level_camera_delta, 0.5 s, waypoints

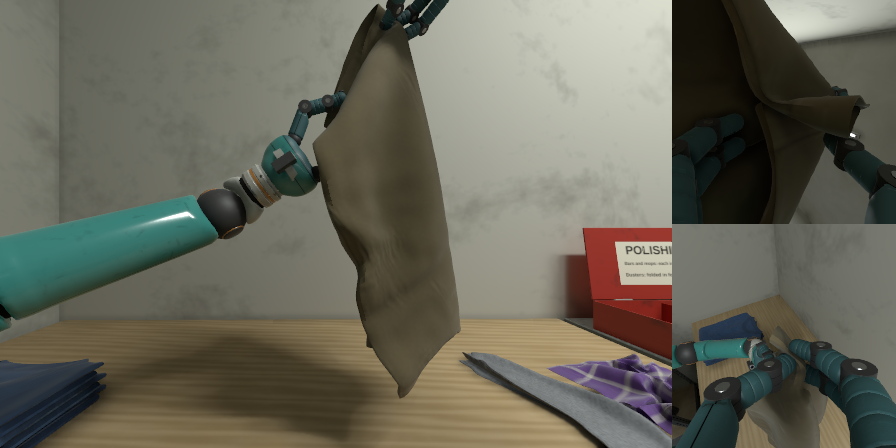R 77 -299 352, -77 52 36, 42 0 91, 0, tips 0 2 143, 12 12 148, -12 18 144. L 26 -147 358, 82 -57 4, -57 -82 0, 70, tips 0 44 146, 12 -43 147, -12 -43 147. Base. Head 0 0. Camera 1110, 0 0 100, 100 0 0

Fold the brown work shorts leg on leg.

R500499500t500525481i500470484m500485494 L506496499500500500501t500500500i500500500m500500500 B500500500
